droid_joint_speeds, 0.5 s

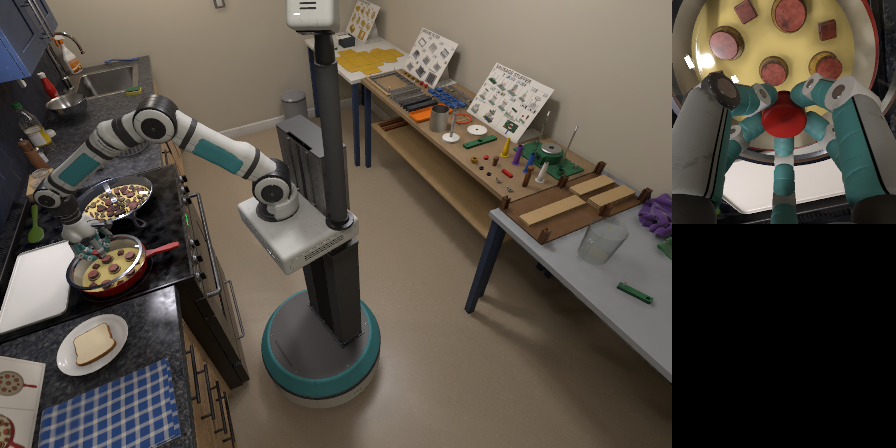R joints 27 38 82 0 60 -27, 612 -275 264, -1 1 -100, 100 0 -1, 29, tips 0 -22 146, 21 -7 147, 13 18 147, -13 18 147, -21 -7 146. Torso joints 751. Base. Camera 393 885 1125, -38 -61 -70, -81 58 -7

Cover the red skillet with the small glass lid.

[0.04, 0.05, -0.02, 0.00, -0.04, -0.01, 0.91, 0.000, 0.000, 0.000, 0.000, 0.002, -0.002, 0.000, 0.000, 0.000, 0.000, 0.000, 0.000, 0.001, -0.003, 0.000, 0.000, 0.000, 0.000, 0.000]
